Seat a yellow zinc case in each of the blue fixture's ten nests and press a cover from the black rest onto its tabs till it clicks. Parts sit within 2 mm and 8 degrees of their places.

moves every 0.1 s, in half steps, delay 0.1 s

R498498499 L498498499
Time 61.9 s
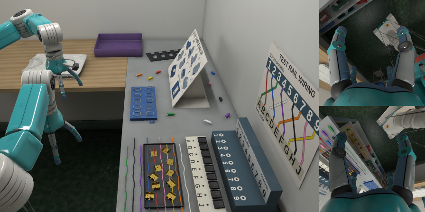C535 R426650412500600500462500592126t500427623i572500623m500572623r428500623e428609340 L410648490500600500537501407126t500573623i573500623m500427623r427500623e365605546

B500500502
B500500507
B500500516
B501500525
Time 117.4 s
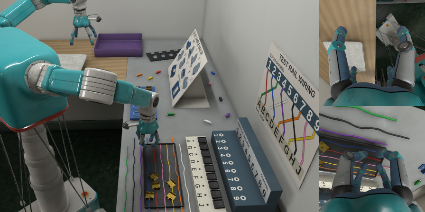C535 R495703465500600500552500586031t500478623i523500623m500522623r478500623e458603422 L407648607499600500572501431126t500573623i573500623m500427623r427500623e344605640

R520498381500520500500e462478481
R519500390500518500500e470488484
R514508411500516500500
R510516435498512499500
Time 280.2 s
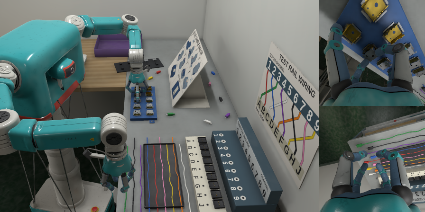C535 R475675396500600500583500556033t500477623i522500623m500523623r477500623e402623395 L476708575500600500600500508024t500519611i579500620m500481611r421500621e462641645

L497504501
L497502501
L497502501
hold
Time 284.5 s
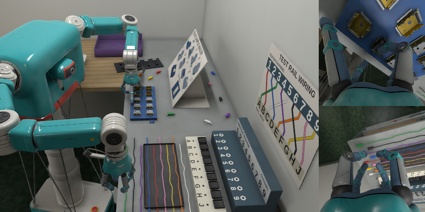C535 R475675396500600500583500556033t500477623i522500623m500523623r477500623e402623395 L469710575500600500600500505034t500525609i591500613m500478609r411500614e461642646

L500480529500508500500t500500502i507500494m500496503r491500492
L498486557500524500500i507500494r492500493
L496492584500534500500t500501501m500496502r493500494
L498496607500540500500
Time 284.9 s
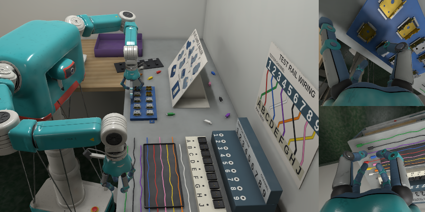C535 R475675396500600500583500556033t500477623i522500623m500523623r477500623e402623395 L469706584500600500600500493035t500524611i594500610m500476611r408500612e453635656

L499496620500542500500r498500498
L499496627500544500500r498500498
L499498627500548500500r498500498
L499498627500548500500
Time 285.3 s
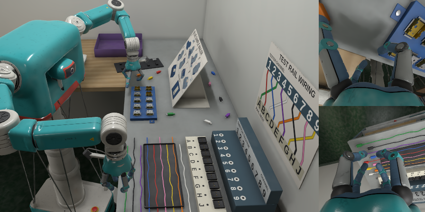C535 R475675396500600500583500556033t500477623i522500623m500523623r477500623e402623395 L469706611499600500592500462036t500525611i596500609m500476611r407500611e433621670

L499498627501548498500
L497498629501548498500r497500497
L497498629500548500500
L499498630500548500500
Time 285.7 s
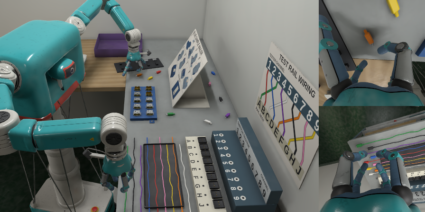C535 R475675396500600500583500556033t500477623i522500623m500523623r477500623e402623395 L468706640500600500573500431036t500525611i596500609m500476611r406500611e418609674

L499498623500546500500
L498498617501544498500
L498500603501538498500
L498506581500532500500
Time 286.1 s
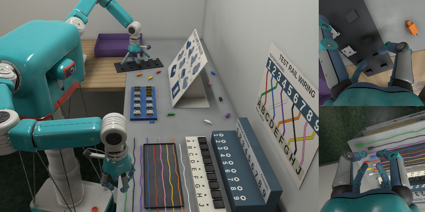C535 R475675396500600500583500556033t500477623i522500623m500523623r477500623e402623395 L468706666500600500546500411036t500525611i596500609m500476611r406500611e413605674

L499512555502522501500
L500514524
L498512506500504500500
hold
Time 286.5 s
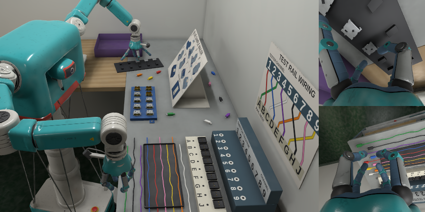C535 R475675396500600500583500556033t500477623i522500623m500523623r477500623e402623395 L468709676499600500535500406036t500525611i596500609m500476611r406500611e414607674

hold
hold
hold
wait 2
L504500501
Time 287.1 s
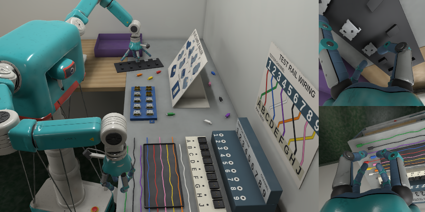C535 R475675396500600500583500556033t500477623i522500623m500523623r477500623e402623395 L467709676500600500534500406036t500525611i596500609m500476611r406500611e414607674

L507502500501500498500
L506502499
L503502499
hold
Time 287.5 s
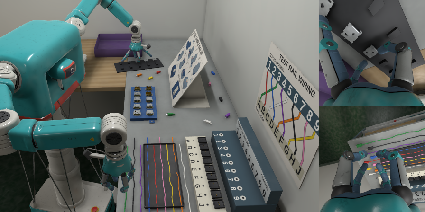C535 R475675396500600500583500556033t500477623i522500623m500523623r477500623e402623395 L469710676500600500534500406036t500525611i596500609m500476611r406500611e415608674

hold
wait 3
L500504500
L500512500
L500512500
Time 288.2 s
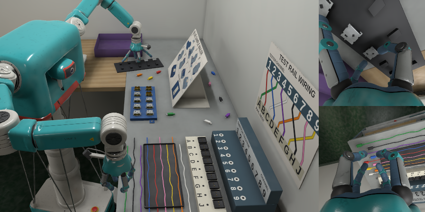C535 R475675396500600500583500556033t500477623i522500623m500523623r477500623e402623395 L469712676500600500534500406036t500525611i596500609m500476611r406500611e416609674

L499508502
hold
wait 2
Lt500495500m500505500
hold
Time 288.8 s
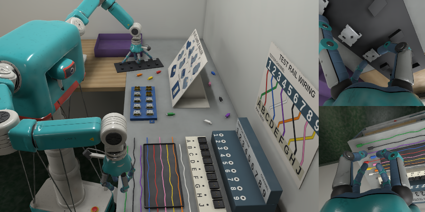C535 R475675396500600500583500556033t500477623i522500623m500523623r477500623e402623395 L469713676500600500534500406036t500525611i596500609m500476611r406500611e416610674

Lt500496500m500505500
Lt500497500m500505500
Lt500497500m500504500
Lt500501500m500502499r497500498
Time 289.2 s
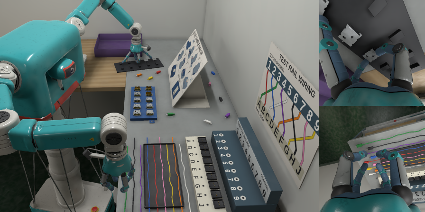C535 R475675396500600500583500556033t500477623i522500623m500523623r477500623e402623395 L469713676500600500534500406025t500519611i596500609m500481612r406500611e416610674

Lt500499498i497500502m500505496r499500499
Lt500498498i495500504m500506496r503500502
L498492499t500496498i495500504r505500504
L498476499i495500504m500505498r505500504
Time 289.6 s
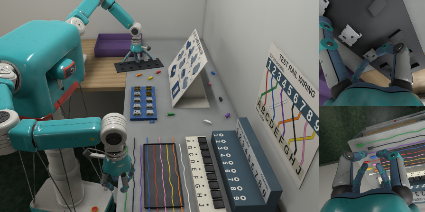C535 R475675396500600500583500556033t500477623i522500623m500523623r477500623e402623395 L469713676500600500534500406024t500520611i592500612m500483610r408500612e416609674

L502462487500490500500i495500504r505500504
L507456461500474500500i494500504r506500504
L514464430499464502500i494500504
L521480398499460502500i494500503r504500503
